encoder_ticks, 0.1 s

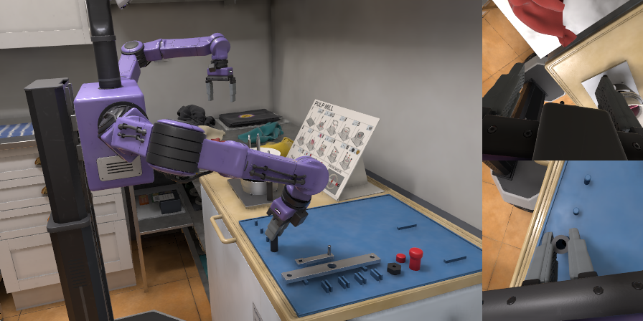R joints 127 77 32 103 99 87 -132, 401 -347 62, -23 44 -87, 89 46 0, 19. L joints 158 60 32 99 82 112 -148, 470 381 292, 0 0 -100, 71 -70 0, 94. Torso joints 688. Base. Camera 64 -1195 567, 27 91 -32, 95 -30 -5
3498,2920,2407,3221,3176,3037,546,19,3843,2731,2409,3176,2980,3318,367,94,688,0,0,2048

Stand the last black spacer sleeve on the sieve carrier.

3561,2947,2413,3246,3142,3105,562,0,3844,2732,2408,3177,2979,3318,367,94,688,0,0,2048
